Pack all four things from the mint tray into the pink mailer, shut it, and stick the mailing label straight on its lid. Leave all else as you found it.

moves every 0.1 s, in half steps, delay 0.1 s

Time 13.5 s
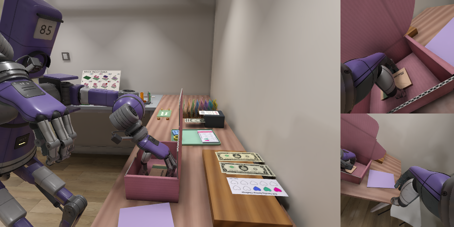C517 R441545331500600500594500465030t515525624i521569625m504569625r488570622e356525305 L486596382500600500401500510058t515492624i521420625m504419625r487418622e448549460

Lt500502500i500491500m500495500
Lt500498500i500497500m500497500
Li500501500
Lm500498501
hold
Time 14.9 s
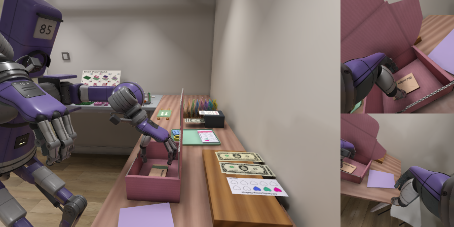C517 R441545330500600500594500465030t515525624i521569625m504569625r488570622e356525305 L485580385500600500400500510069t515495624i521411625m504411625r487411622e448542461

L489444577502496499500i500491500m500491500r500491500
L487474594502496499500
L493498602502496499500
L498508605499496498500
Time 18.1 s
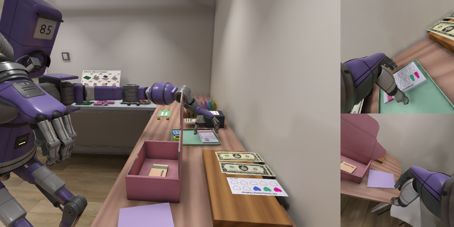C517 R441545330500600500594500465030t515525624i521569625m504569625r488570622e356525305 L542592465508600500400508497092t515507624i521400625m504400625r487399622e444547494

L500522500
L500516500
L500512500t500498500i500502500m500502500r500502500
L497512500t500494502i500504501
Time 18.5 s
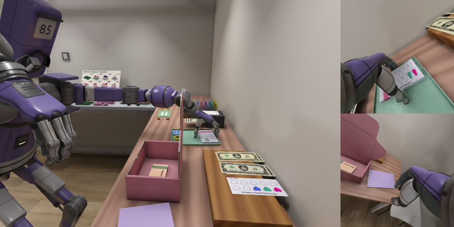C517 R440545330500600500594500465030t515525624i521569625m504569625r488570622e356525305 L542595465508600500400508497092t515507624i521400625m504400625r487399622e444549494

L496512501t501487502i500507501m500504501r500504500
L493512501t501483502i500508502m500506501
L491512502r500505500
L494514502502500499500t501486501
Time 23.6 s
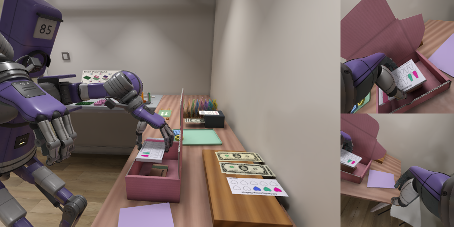C517 R441545331500600500594500465030t515525624i521569625m504569625r488570622e356525305 L483572386500600500400500510073t515497625i521409626m504408625r487408621e448536463

L500500500
hold
hold
L510510500
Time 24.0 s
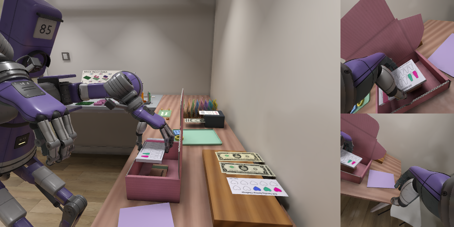C517 R441545331500600500594500465030t515525624i521569625m504569625r488570622e356525305 L483572386500600500401500511073t515497625i521409626m504408625r487408621e448537463

L522522498500498500500
L523542497
L517556499
L510560500e501526504
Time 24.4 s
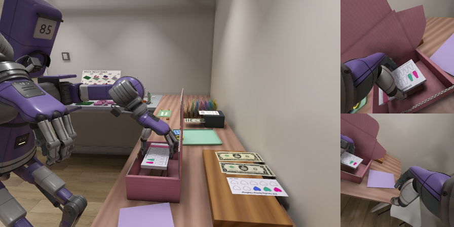C517 R441545330500600500594500465030t515525624i521569625m504569625r488570622e356525305 L487579385500600500400500510073t515497625i521409626m504408625r487408621e448539462

L503554500e501522504
L500544500e500520503
L500530500e500514503
L500522500t499485500m501504500r501504500
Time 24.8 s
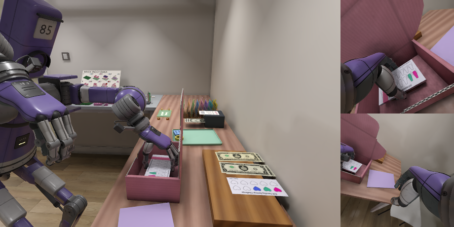C517 R441545330500600500594500465030t515525624i521569625m504569625r488570622e356525305 L488590385500600500400500510073t515497625i521409626m504408625r487408621e448545462

L500520500t499489500i500506500m501503500r501503500
L500512500t500496500i500502500m500501500r500501500
Lt500501500i500499500m499499500r499499500
Lt500501500i500498500m499498500r499498500
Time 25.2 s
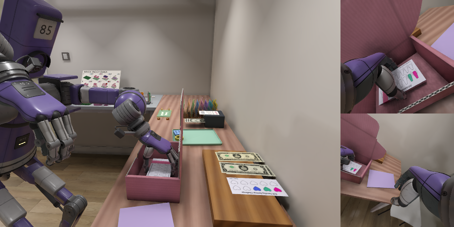C517 R441545330500600500594500465030t515525624i521569625m504569625r488570622e356525305 L488593385500600500400500510075t515498624i521409626m504408625r487408621e448547463

Lt500501500i500498500m500498500r500498500
Lt500502500i500498500m500497500r500497500
Lt500505500i500495500m500495500r500494500
Lt500505500r500495500
hold
Li500499500
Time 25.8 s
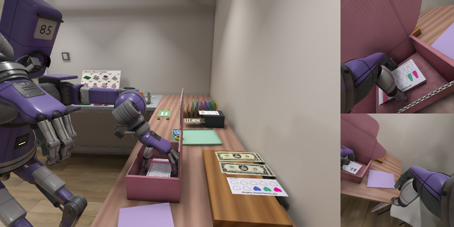C517 R441545331500600500594500465030t515525624i521569625m504569625r488570622e356525305 L487593385500600500400500510086t515504624i521403626m504403625r487401621e448547463

Lt500501500m501498500
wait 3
L500480500
L500458503
L497432512500498500500
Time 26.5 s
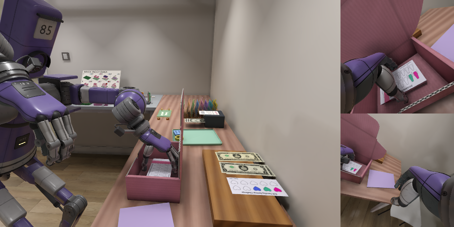C517 R441545330500600500594500465030t515525624i521569625m504569625r488570622e356525305 L488590386500600500400500510089t515505624i521402626m504401625r487401621e448546463

L495420526t500497500i500502500m500502500r500504500
L492424552500496503500t500492500i500507500m500508500r500509500e500458543
L490440576501492504500t500488500i500511500m500512500r500513500
L493466592501492504500t500489500i500510500m500512500r500513500
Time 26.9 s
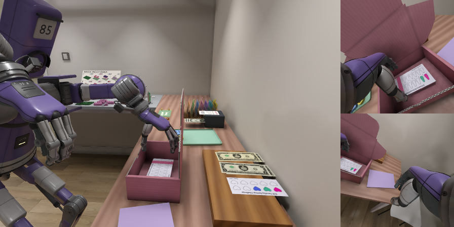C517 R441545330500600500594500465030t515525624i521569625m504569625r488570622e356525305 L486573396499600500400499506074t515497625i521409626m504408625r487410621e448537472

L496488602501492504500t500490500i500510500m500511500r500506500
L501502606501490504500t500496500i500501500m500501500r500503500
L508508605501490504500t500501500i500500499m499501500r500502500e479502590
L515512605499490506500t500501500i500499500m499501500
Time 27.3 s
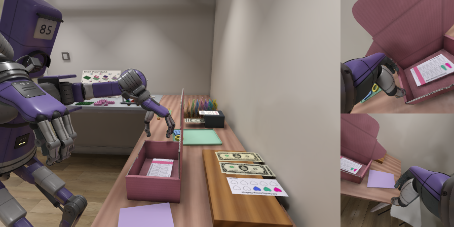C517 R441545331500600500594500465030t515525624i521569625m504569625r488570622e356525305 L485572416497600500400497500059t515489625i521416626m504416625r487417621e447538486

L523514601499490506500t500495500i500504500m500504500
L529518596501490504500t500499500i500503500m500502500
L535516597501490504500t500498500m500501500
L539516596500490503500t500492499i500505499m500503499
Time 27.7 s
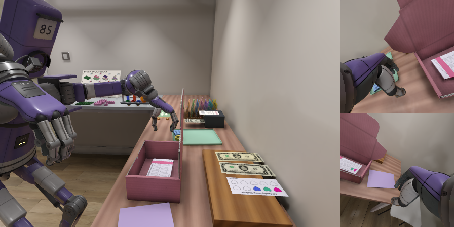C517 R441545330500600500594500465030t515525624i521569625m504569625r488570622e356525305 L491575438493600499401493493055t515488625i521418625m504418625r487418621e440540503

L542516597500490503500t500499500i500501500m500501500e471502548
L546514596501490504500t500501500i500499500e472498542
L547512593501492504500
L545514587501492502500i500499500m500499500
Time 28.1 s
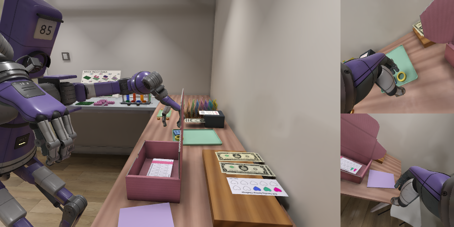C517 R441545331500600500594500465030t515525624i521569625m504569625r488570622e356525305 L500578459490599498402490485052t515486624i521419625m504419625r487418621e434541514

L541516582500492500500
L529520556500496500500
L516520531
L507514512
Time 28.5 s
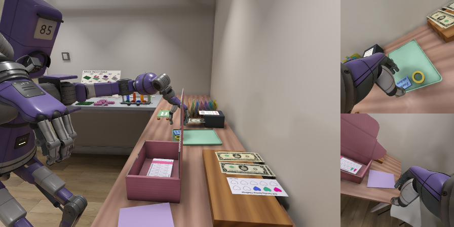C517 R441545331500600500594500465030t515525624i521569625m504569625r488570622e356525305 L508582474489599498402489482054t515487624i521419625m504418625r487418621e431543519

L502508506
L501504502
hold
hold
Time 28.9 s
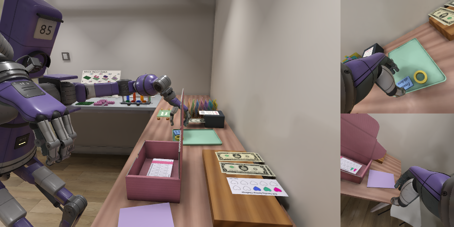C517 R441545330500600500594500465030t515525624i521569625m504569625r488570622e356525305 L508584475489599498402489482054t515487624i521419625m504418625r487418621e430543519

hold
L504518499500498500500t500499500i500501500m500501500r500501500
L510536497
L510544497
L506540498
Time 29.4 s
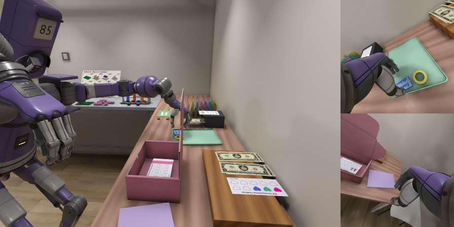C517 R441545331500600500594500465030t515525624i521569625m504569625r488570622e356525305 L509589475489599498402489481052t515487624i521419625m504419625r487419621e431546518

L502532499
L500524500e500500500
L500518500
L500512500i500502500m500502500r500502500
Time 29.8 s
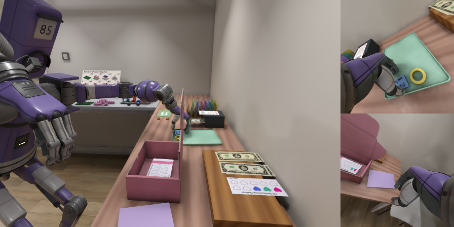C517 R441545331500600500594500465030t515525624i521569625m504569625r488570622e356525305 L510595475489599498402489481052t515487624i521420625m504419625r487419621e431547518

L501512502500500503500t500496500i500502500m500501500
L503512500499500506500t500491499i500504500m500502500r500504500
L503512500t501487499i500506500m500503500
L501512502501500507500t501492499r500504500
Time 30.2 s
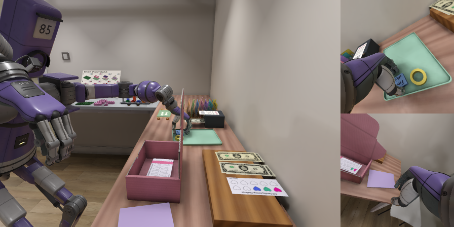C517 R440545330500600500594500465030t515525624i521569625m504569625r488570622e356525305 L511595475490599497402489481046t515483624i521422625m504422625r487421621e431546518

L501512502t501492499i500507500m500504500
L503512500t500492499i500508500m500505500r500507500
L504512502501500507500
L501510502t500494499i500505500r500504500
